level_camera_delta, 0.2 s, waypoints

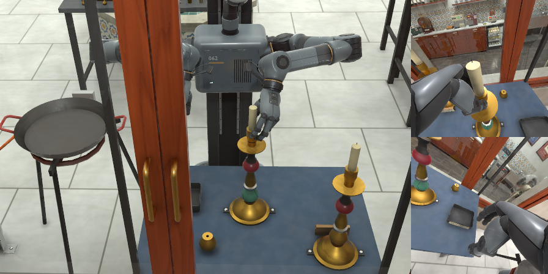R -107 1065 1480, 0 100 0, -34 0 -94, 60, tips 17 8 123, 27 85 125, 6 85 124, -13 40 67. L 119 962 1259, -45 89 -10, -21 0 98, 28, tips 16 -25 123, 26 -69 124, 6 -70 124, -13 -41 58. Base. Camera 1314, -2 61 79, 100 3 0

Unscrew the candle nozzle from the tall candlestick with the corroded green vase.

R500500500500500500501t500500500i500500500m500500500r500500500 L499498499500442501486t505467488i499516495m500517494r500499499 B500500500
